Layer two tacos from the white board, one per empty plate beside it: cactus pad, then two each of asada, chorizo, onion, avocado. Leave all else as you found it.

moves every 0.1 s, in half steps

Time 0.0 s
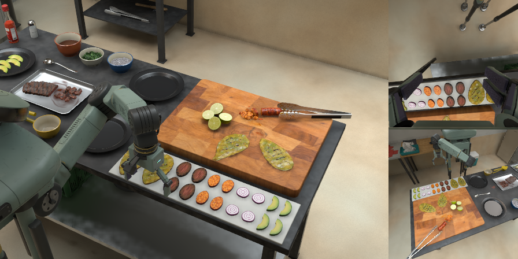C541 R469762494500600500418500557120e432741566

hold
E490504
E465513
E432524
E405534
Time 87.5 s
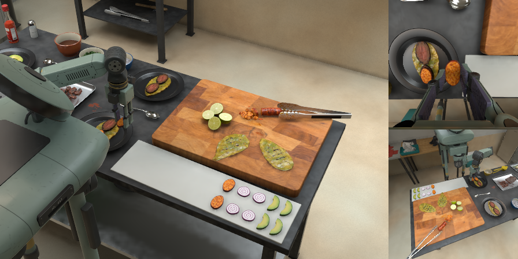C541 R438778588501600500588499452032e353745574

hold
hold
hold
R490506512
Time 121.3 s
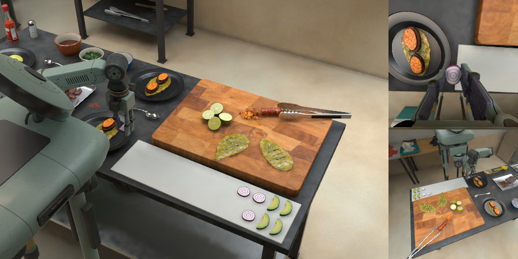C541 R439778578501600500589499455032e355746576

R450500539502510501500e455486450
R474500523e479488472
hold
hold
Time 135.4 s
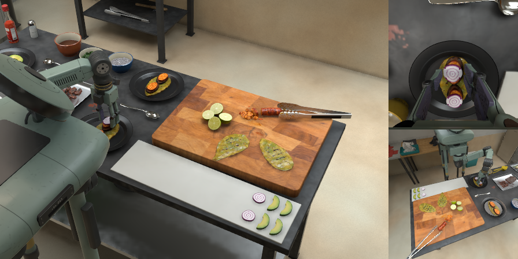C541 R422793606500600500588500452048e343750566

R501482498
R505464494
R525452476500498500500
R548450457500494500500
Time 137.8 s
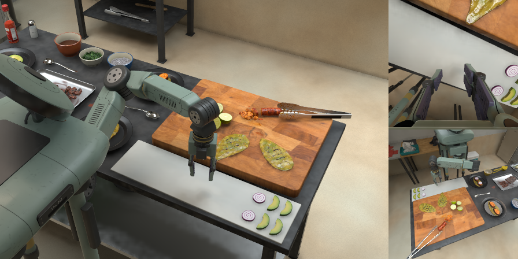C541 R508782527500600500599501488048e442738586

R584502426498490499500e597500448
R581502427498490499500e585490440
R582500425500488497500e583490433
R581502429501488498500
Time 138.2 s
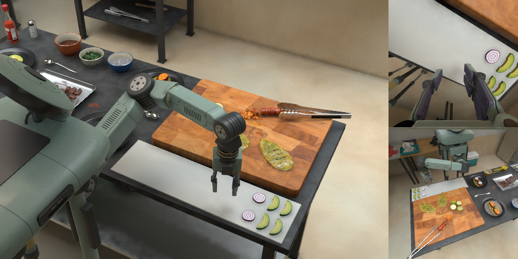C541 R526783511499600500600501497048e462737573

R580502431500490497500
R577502434500492497500
R564500444500494497500
R547500458500496497500
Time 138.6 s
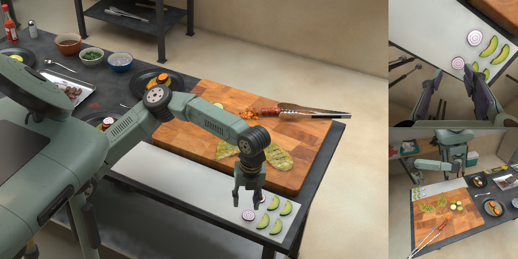C541 R542783496499600500600501503048e476737557

R526500480
hold
hold
hold
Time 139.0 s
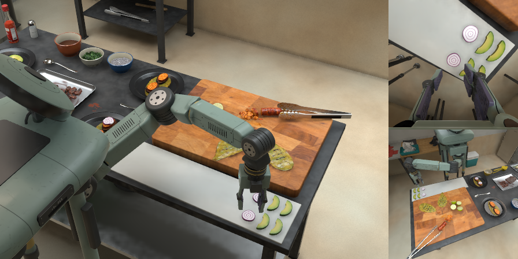C541 R545783495500600500600500504048e478737554

R501512506500480500503
R501526511500460500500
R500538516500446500500
R499542514500444500500
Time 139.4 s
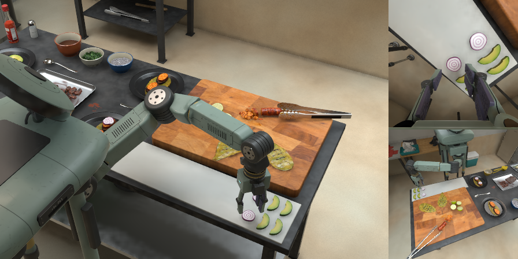C541 R545789497500600500595500532051e478737556

R498544512500448500500e496512515
R501542506500458500500
R500534503500476500500
R499526502
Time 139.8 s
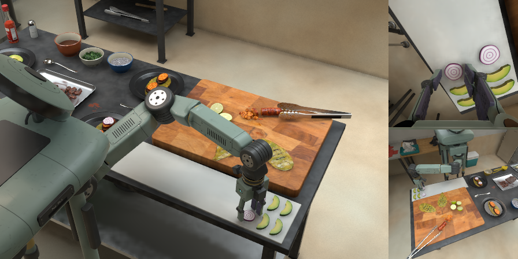C541 R545796498500600501584500555051e477739558

R500514500
hold
hold
hold
R500500500498500499481
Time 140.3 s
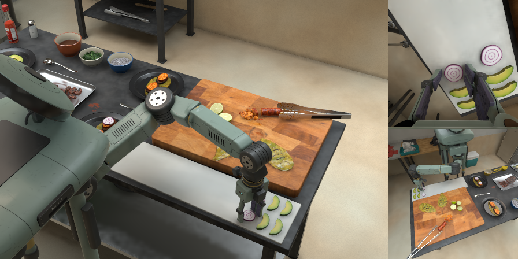C541 R545798498500600501584500555051e477740558

hold
R499502502
hold
hold
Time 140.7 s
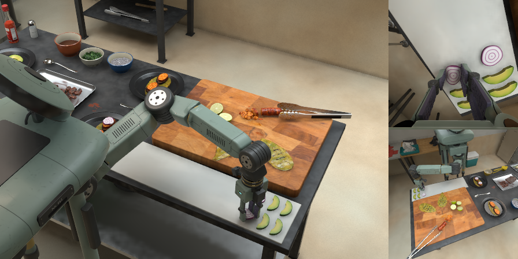C541 R544798498501600500584500555032e477740559

R502502501
hold
hold
R500482500
R500458500
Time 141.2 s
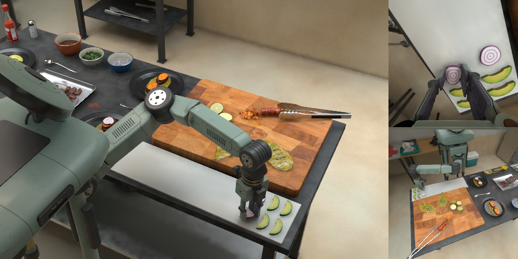C541 R545796498500600500584500555032e477740559

R498426506500506500500
R495410516500512500500
R484408541500516500500
R474424567502518501500
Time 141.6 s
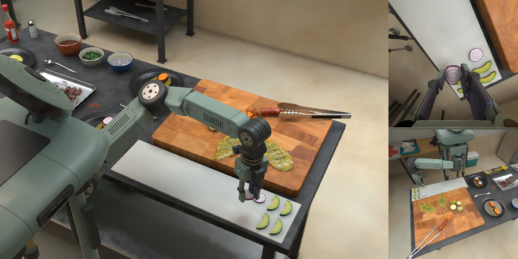C541 R542778504501600500588500547032e473733558

R465448590502520501500
R460470599500520500500
R458488605499520502500
R458498605500518503500e441516563
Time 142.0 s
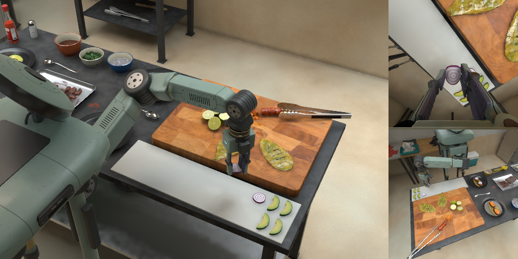C541 R534772525500600500594500534032e460731570

R458502605502518501500e441520560
R457502607502518501500
R458500608500520500500
R459500606500520500500
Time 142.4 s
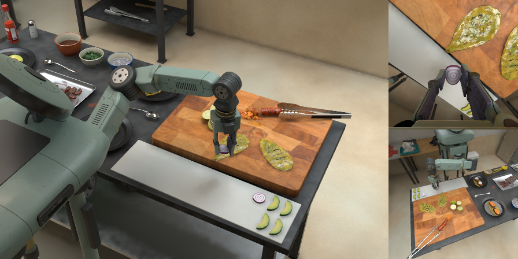C541 R526772544501600500597499523032e447735582

R458500608502518501500
R457500607502518501500
R458500605502518501500
R459502604502520501500
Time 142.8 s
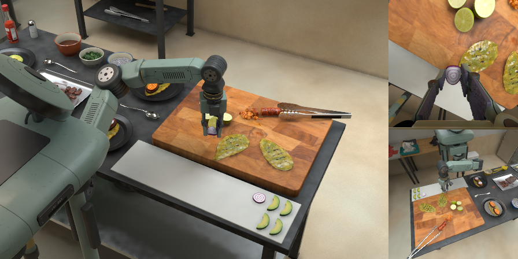C541 R517772567501600500600499509032e434739589

R459502606502520501500e453526523
R457500607500518500500e457526521
R458500608500518500500
R459500604502518501500e458498507
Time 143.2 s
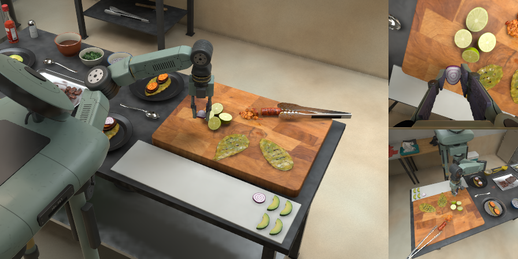C541 R507773592501600499600499493032e424744594

R459500604502520501500e459486500
R458498605502520501500
R458500608501520498500
R459502606501518498500
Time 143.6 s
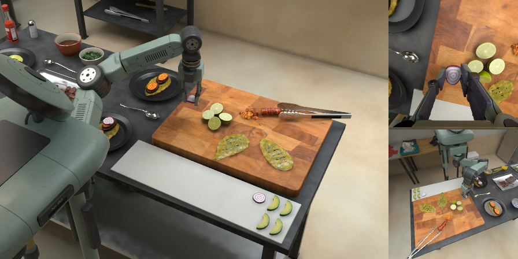C541 R499773614501600499598499479032e417744595

R457502607502518501500
R458504605502518501500
R459508606503520500500
R459512604503520500500
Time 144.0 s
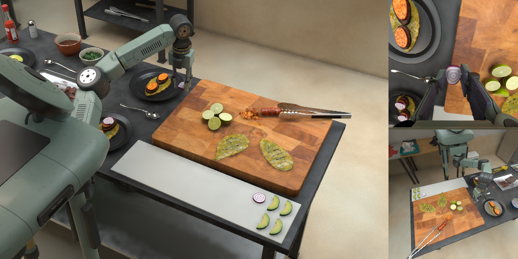C541 R491773634500600499595500468032e416745595

R459514604503520500500
R464516597502518501500
R471516582502512501500
R479514560503508500500
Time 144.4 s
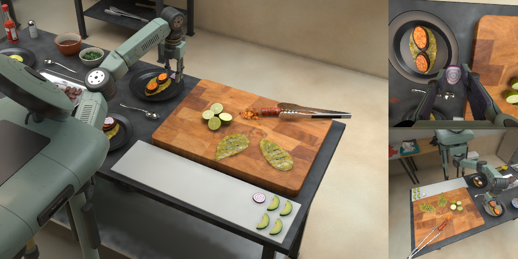C541 R482777655500600499590500456032e422747595

R489508532
hold
hold
hold
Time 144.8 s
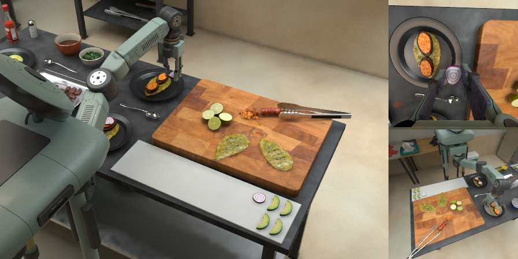C541 R481778658500600500589500455032e424747595

hold
hold
R486506504
R470512509
R452518515
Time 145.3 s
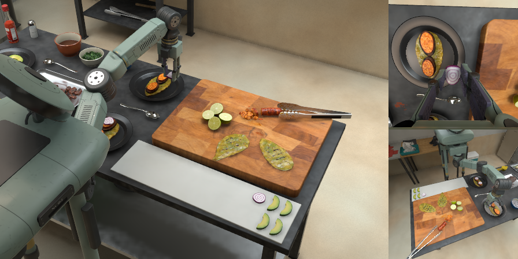C541 R478779659500600500589500455032e421748596

R442520517
R431528521
R430534523
R442540517
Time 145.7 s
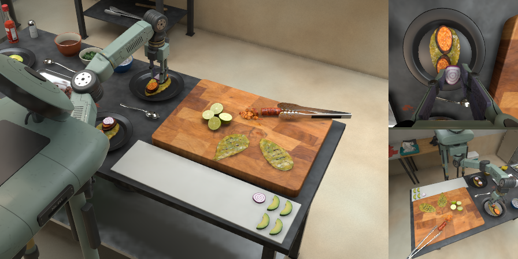C541 R465784663500600500589500455032e409751597

R460544511
R479538506
R492530504
R500516500
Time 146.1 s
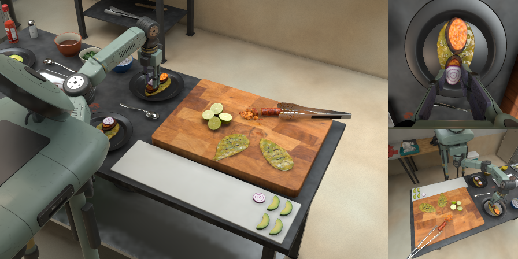C541 R459792664500600500589500455032e402755598

hold
R500500500
hold
R500500500500500500516
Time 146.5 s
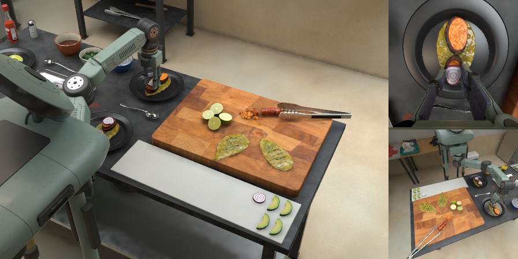C541 R459793664500600500589500455032e402756598

R500500500
hold
hold
hold
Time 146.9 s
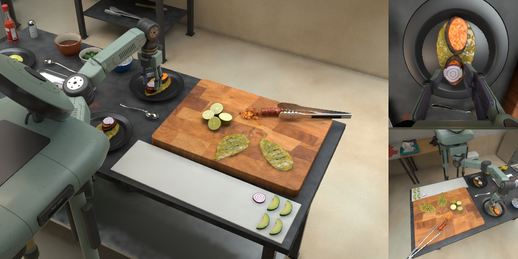C541 R459793664500600500589500455048e402756598

hold
R500496500
R500478500
R501456498
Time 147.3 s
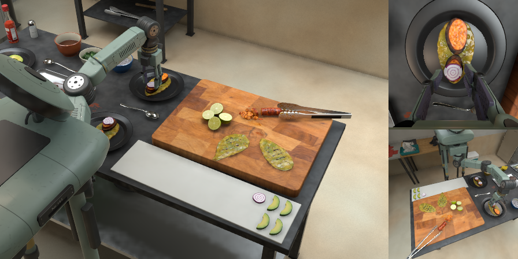C541 R459790665500600500589500455048e403755598

R509432486
R520418470
R536426444500498500500
R549446421
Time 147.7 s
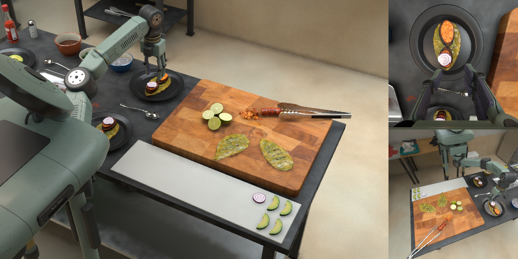C541 R465775656501600500590500456048e405747596

R558472408499496502500
R560488404e491500498
R561498400
R562502399498498499500
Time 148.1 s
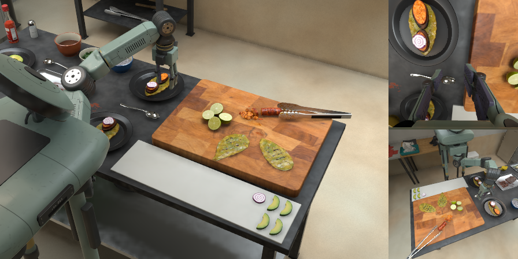C541 R477772636500600501590501457048e404745595

R561502403
R563500401497498500500
R564500400497496500500
R562500399
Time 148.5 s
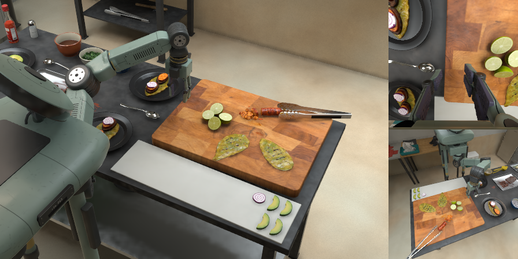C541 R488772618500600501591501459048e407744595

R561502400498498499500
R561502400498498499500
R561500403
R561500403498498499500
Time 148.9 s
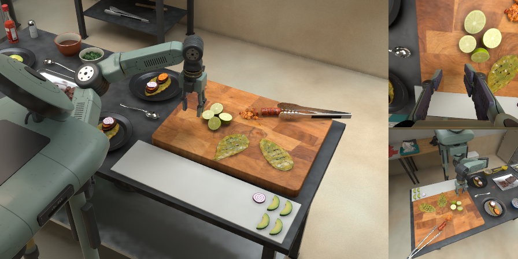C541 R501773597500600501592500461048e416741594

R563500401498496499500e561490488
R561500403e564492485
R561500400500498500500e569490482
R561500400500498500500
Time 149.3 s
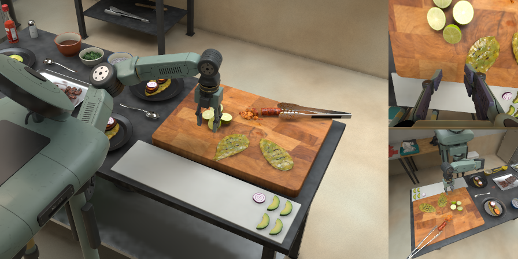C541 R516772574500600501593501463048e429739590

R561500400
R561500403498498499500
R560500404498496499500
R561500400
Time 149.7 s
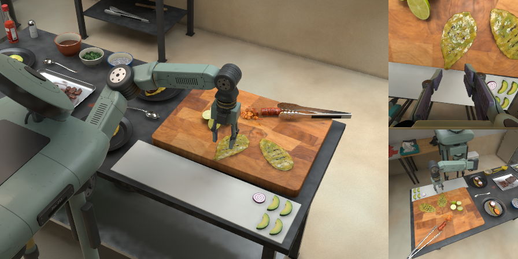C541 R527772556500600500594500465048e445736583

R561504400500498500500
R563508401
R561516403498498499500
R560522404498496499500
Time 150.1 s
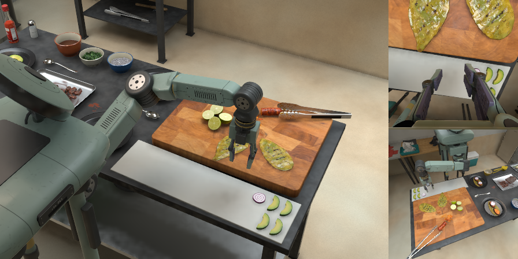C541 R541775532499600500594501466048e461734572

R558530408
R554536412
R544534427500498497500
R533528447
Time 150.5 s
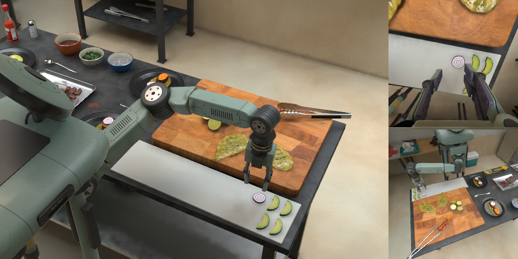C541 R552781515500600500595500468048e474737560

R519514474
R506506492
hold
hold
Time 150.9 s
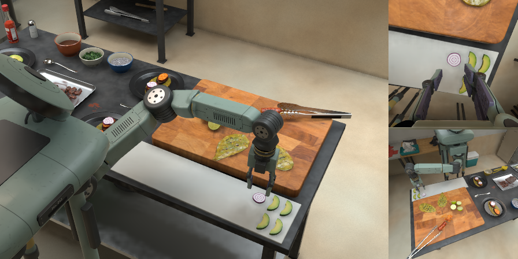C541 R553783513500600500595500468048e477738558

R503510505500474500503
R505522509500446500500e502508504
R505528512500434500500e499508507
R504530511500432500500
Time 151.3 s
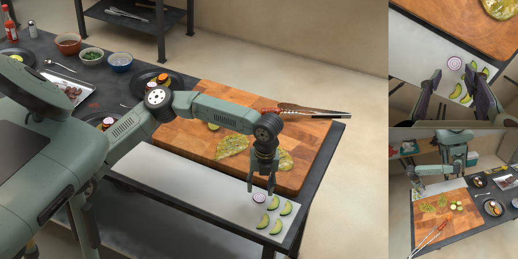C541 R554787515500600500600500504051e476739559

R504528508500432500500e501512508
R505528507500434500500e504524511
R502532507500442500500
R502532504500452500500
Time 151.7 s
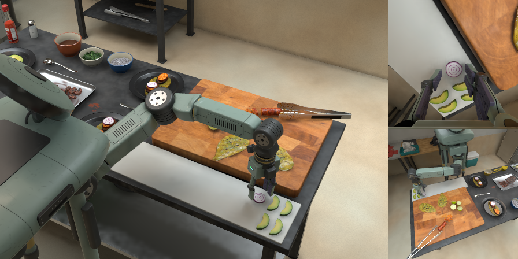C541 R555793516500600500590500544051e477742561

R500528503500472500500
R500526500
R500516500500498500500
hold
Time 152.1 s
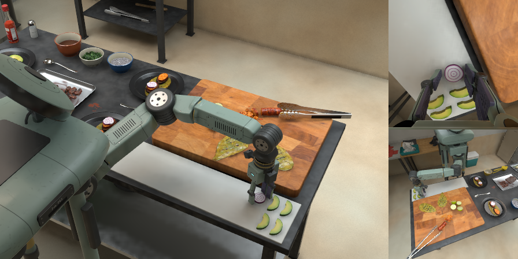C541 R555798517500600500583500555051e477744562

hold
hold
R500502500500500500481
hold
hold
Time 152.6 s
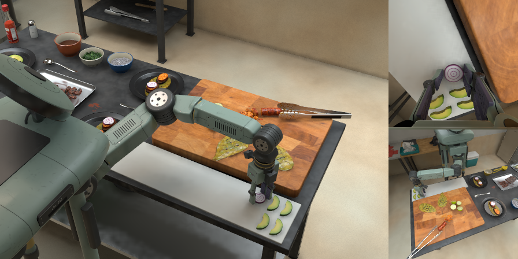C541 R555798517500600500583500555045e477744562

R500502500
hold
hold
R500482500
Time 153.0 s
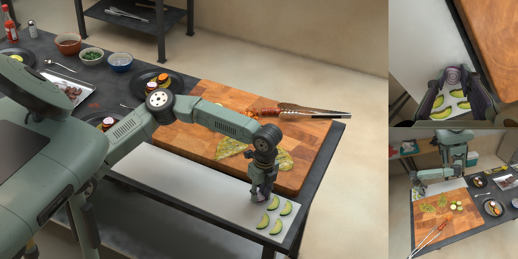C541 R555798517500600500583500555033e477744562

R500456503500502500500
R496424507500508500500
R490406518500512500500
R479410542500516500500
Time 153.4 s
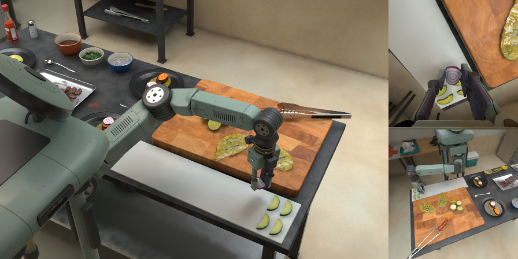C541 R554782519500600500587500550033e475738560

R468422567500520500500
R459452588500520500500
R453474598500520500500
R449490606500520503500
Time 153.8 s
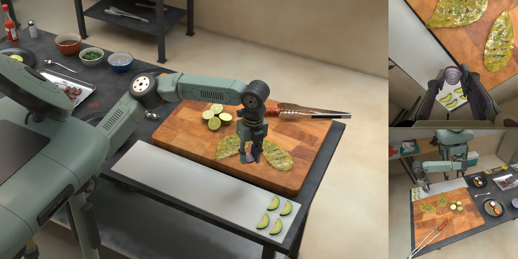C541 R545773538501600500593499537032e465734569

R449496606500522503500
R449502606500520500500e439516556
R451500604500520500500
R449500606502520501500
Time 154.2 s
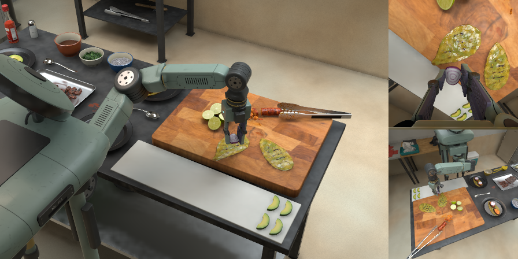C541 R534772560501600500598500522032e451736580

R451500604502520501500
R451502604500520500500
R451502604500520500500
R449500606502520501500
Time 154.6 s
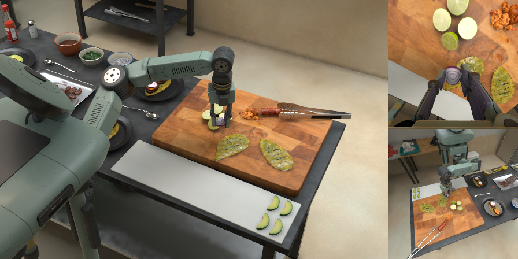C541 R524773582501600500600499507032e439739588

R451498604502520501500
R449500606502520501500
R451502604500520500500
R451500604500520500500
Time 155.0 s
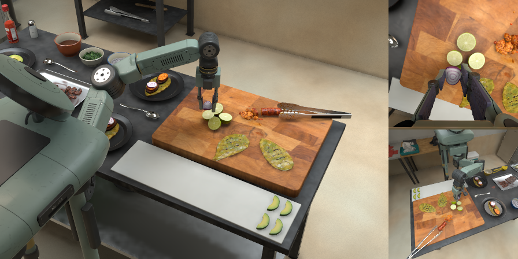C541 R513773604501600499600499493032e429741592

R451500604502520501500
R449500606502520501500
R451502604502520501500
R451502604502520501500
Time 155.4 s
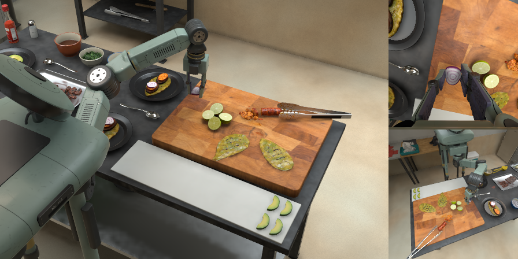C541 R502773627500600499598500478032e425743593

R449504606503522500500
R452506603501522498500
R454510604503520500500
R455516603502520501500
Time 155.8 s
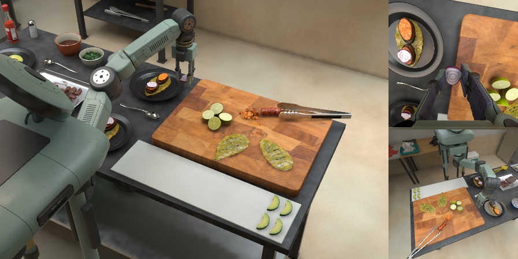C541 R492774649500600499593500464032e427745594

R456518598503518500500
R463518583507514498500
R475514559513510497500
R486506535
